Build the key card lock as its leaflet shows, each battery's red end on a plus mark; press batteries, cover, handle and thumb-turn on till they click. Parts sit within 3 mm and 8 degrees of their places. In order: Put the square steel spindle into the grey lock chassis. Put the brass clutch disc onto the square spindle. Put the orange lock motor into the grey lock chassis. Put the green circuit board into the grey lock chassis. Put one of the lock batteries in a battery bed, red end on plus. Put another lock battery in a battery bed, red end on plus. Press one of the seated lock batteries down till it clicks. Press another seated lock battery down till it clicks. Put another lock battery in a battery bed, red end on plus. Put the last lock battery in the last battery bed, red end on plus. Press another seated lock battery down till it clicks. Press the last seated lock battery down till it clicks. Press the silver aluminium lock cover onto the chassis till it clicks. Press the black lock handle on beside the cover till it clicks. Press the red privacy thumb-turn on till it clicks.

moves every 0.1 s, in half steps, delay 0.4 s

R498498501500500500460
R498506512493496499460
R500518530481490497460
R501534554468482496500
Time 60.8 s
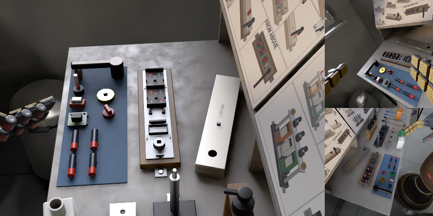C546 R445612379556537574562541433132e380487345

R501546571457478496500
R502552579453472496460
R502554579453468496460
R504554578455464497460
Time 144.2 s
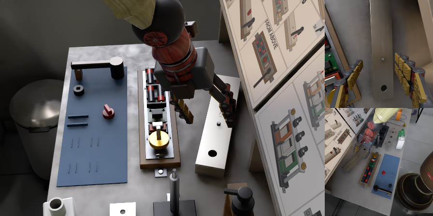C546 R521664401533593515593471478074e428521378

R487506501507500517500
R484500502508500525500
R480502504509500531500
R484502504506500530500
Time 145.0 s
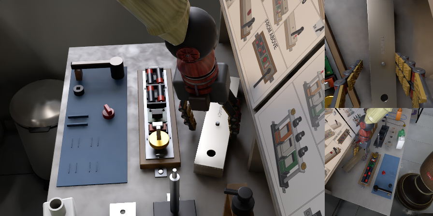C546 R523671402517597520596488476074e437529377

hold
hold
R498496501500500500472
hold
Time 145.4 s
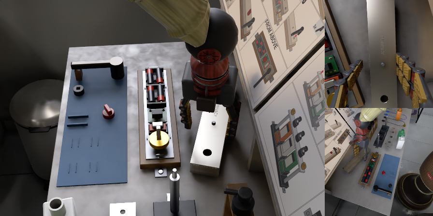C546 R521671402506597522597500476074e441531377

hold
hold
hold
hold
R496498500
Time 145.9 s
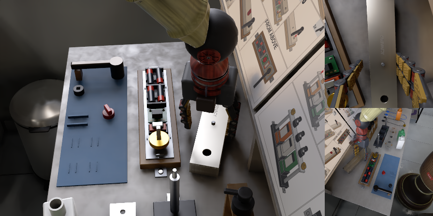C546 R521671403506597522597500476073e441531377

hold
hold
hold
R495480493
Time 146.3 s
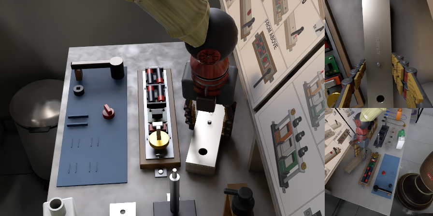C546 R521671402506597522597499476056e441531377

R492460486
R494442481500500500500
R492438480
R494440481
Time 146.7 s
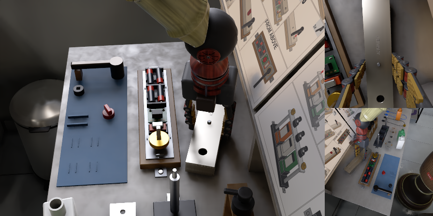C546 R521671402506597522597499476055e441531377

R494442481
R493442483500498500500
R486442493500494500500
R478450520500482500500
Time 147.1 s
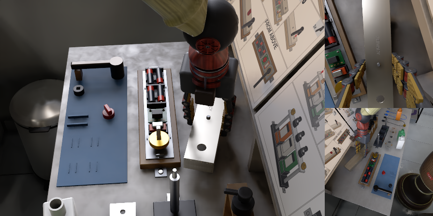C546 R520663399506597522597500476055e437525374

R469464550500472500500
R464486565500468500500
R469500561500468500500
R476508542501476502500
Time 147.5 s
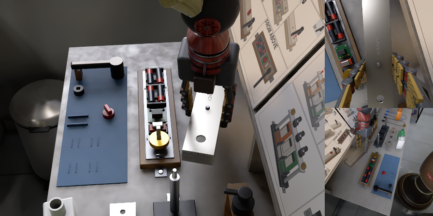C546 R519652396505597522597500478055e433518372

R485508526503484501500
R491504510
hold
hold
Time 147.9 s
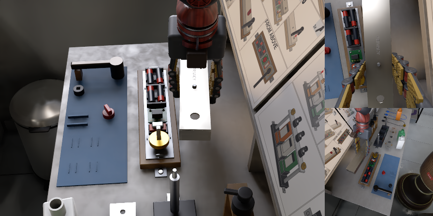C546 R513649407501598522600499498055e430515378

hold
hold
hold
R470494500
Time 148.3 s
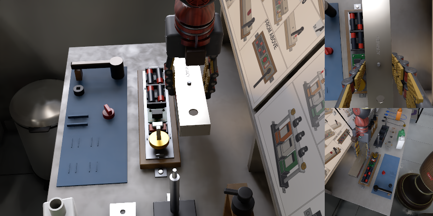C546 R511651410499597523600500505055e431516379

R440496497
R416502496
R417510498
R445528499
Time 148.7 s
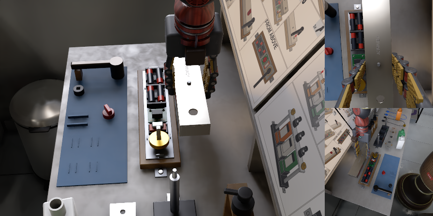C546 R511651410499597523600500505055e431516379

R478544500
R497546499
R500536500
R497514499
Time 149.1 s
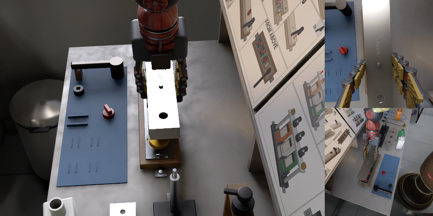C546 R495652409500597523600499505055e423511379

hold
hold
hold
hold
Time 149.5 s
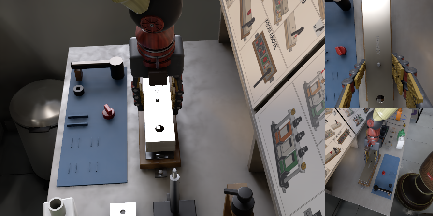C546 R495662409498597523600501505055e426515379

hold
R497500499
R499504498502502499500
R497508499
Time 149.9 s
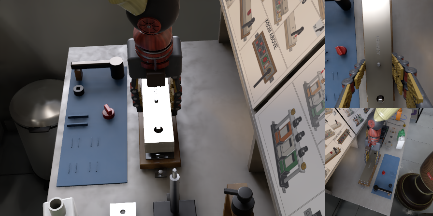C546 R495662409499597523600500505055e426515379

R497510499
R497510499
R498508501
R498504501
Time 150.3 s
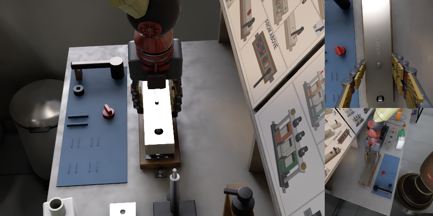C546 R495663409499597523600500504055e427516379

hold
hold
R497508499
R497520499
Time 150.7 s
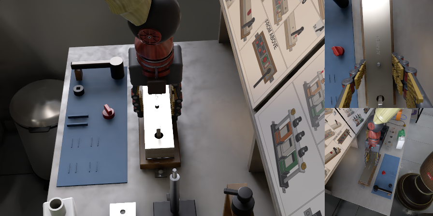C546 R495666409499597523600500505055e428518379

R497524499
R497526499
hold
R499522498
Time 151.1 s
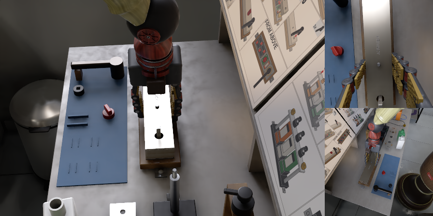C546 R495666409499597523600500505055e428518380

R499512498
R497502499
R497500499
hold
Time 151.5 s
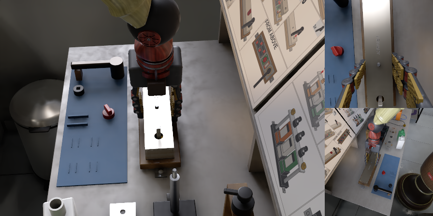C546 R495666409499597524600500505056e429519380

hold
R499494498
R499490498
hold
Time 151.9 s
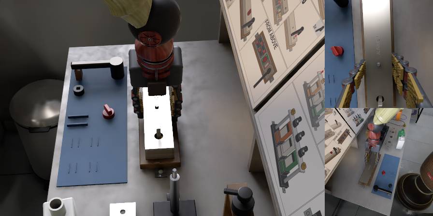C546 R495666409499597524600500505055e429519379

R499488498
hold
hold
hold
R499490498497500499511
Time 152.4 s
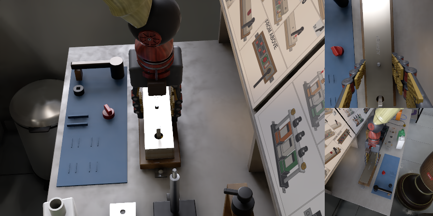C546 R495666409499597524600500505055e428518379

hold
hold
hold
hold
hold
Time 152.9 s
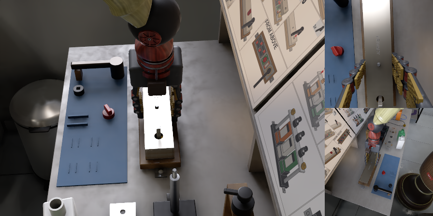C546 R495666409499597523600500505055e428518379

hold
hold
hold
hold
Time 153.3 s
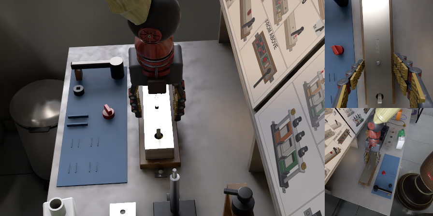C546 R495665409499597523600500505067e428518379

hold
R494496502
hold
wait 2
R497470499
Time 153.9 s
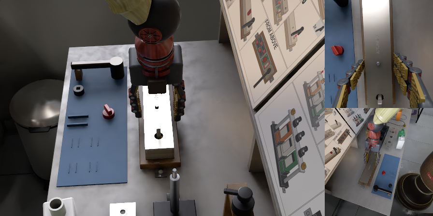C546 R495666409499597523600500505067e428518380

R496446502502504499500
R486436519502518495500
R469450539501536493500
R458470561502552488500
R453486574505564487500
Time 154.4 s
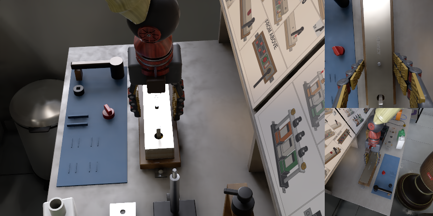C546 R494664409499597523600500505067e427517380

R448498578509570490500
R451496576511568491500
R462498559510554494500
R473496544509538496500
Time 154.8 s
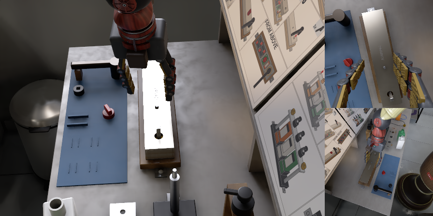C546 R490654416509597523598495482067e417507382

R480498530508528499500
R480498530508526499500
R480500530508528499500
R481502532508528499500
